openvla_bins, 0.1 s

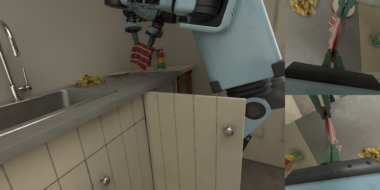R -40 -354 996, 24 96 16, -67 28 -69, 3. L 44 -304 934, -31 74 60, 67 -28 69, 10. Base. Camera 1064, -12 -96 -26

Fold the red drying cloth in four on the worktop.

134 132 124 127 128 127 0 135 128 122 122 130 120 12 128 128 128
